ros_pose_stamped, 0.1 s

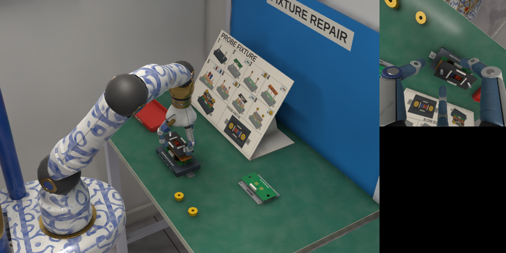R 445 106 117, -1 0 -100, -15 99 0, 77, tips 0 -47 147, 40 23 147, -41 23 146. Base. Camera -8 -1093 1131, 30 75 -60, 93 -37 0
pose: {position: {x: 0.4448, y: 0.1064, z: 0.1171}, orientation: {x: 0.074, y: -0.997, z: -0.001, w: 0.007}}
gripper: {position: 0.0774}
thumb: {thumb_x: 0.0000, thumb_y: -0.0467, thumb_z: 0.1467}
index: {index_x: 0.0404, index_y: 0.0233, index_z: 0.1466}
middle: {middle_x: -0.0406, middle_y: 0.0232, middle_z: 0.1464}
base: {forward: 0.0000, left: 0.0000, turn_left: 0.000}

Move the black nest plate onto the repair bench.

pose: {position: {x: 0.4549, y: 0.1300, z: 0.1074}, orientation: {x: 0.074, y: -0.997, z: -0.004, w: 0.004}}
gripper: {position: 0.0776}
thumb: {thumb_x: 0.0000, thumb_y: -0.0469, thumb_z: 0.1467}
index: {index_x: 0.0405, index_y: 0.0233, index_z: 0.1468}
middle: {middle_x: -0.0407, middle_y: 0.0232, middle_z: 0.1464}
base: {forward: 0.0001, left: 0.0001, turn_left: 0.000}
